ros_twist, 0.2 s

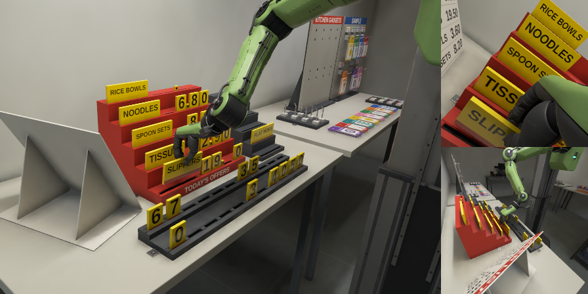R 168 -585 111, -1 -19 -98, 5 -98 19, 3, tips 15 38 124, 23 56 125, 6 56 125, -10 43 56. Base. Camera 821 100 526, -71 -60 -36, -66 74 7

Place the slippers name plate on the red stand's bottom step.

twist: {linear: {x: 0.044, y: -0.004, z: -0.030}, angular: {x: 0.06, y: -0.05, z: 0.05}}
gripper: {position: 0.000}
thumb: {thumb_x: 0.000, thumb_y: 0.000, thumb_z: 0.000}
index: {index_x: 0.000, index_y: 0.000, index_z: 0.000}
middle: {middle_x: 0.000, middle_y: 0.000, middle_z: 0.000}
ring: {ring_x: 0.000, ring_y: 0.000, ring_z: 0.000}
cmd_vel: {linear: {x: 0.000, y: 0.000}, angular: {z: 0.00}}
